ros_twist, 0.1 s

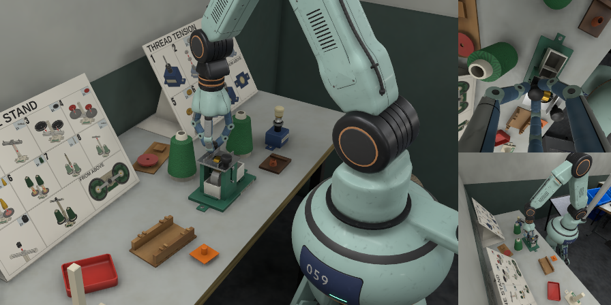R -13 -410 127, 0 2 -100, -10 99 2, 21, tips 0 -17 146, 18 5 146, -16 12 145. Base. Camera 806 410 808, -63 -58 -52, -69 72 3

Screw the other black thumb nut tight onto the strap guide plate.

twist: {linear: {x: 0.008, y: -0.023, z: 0.000}, angular: {x: -0.06, y: -0.06, z: 1.31}}
gripper: {position: 0.024}
thumb: {thumb_x: 0.000, thumb_y: -0.023, thumb_z: 0.001}
index: {index_x: 0.011, index_y: 0.019, index_z: 0.000}
middle: {middle_x: -0.021, middle_y: 0.011, middle_z: 0.001}
cmd_vel: {linear: {x: 0.000, y: 0.000}, angular: {z: 0.00}}
